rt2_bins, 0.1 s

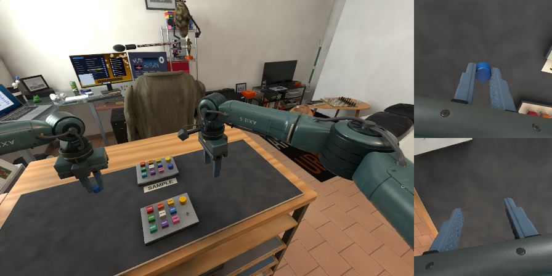R 539 2 115, -1 0 -100, 90 44 -1, 59. L 465 355 90, 0 1 -100, 43 -90 -1, 21. Base. Camera 119 3 492, 84 3 -53, 3 -100 0

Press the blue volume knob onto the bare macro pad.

0 139 115 126 128 128 128 93 126 110 129 128 128 128 255 128 128 128
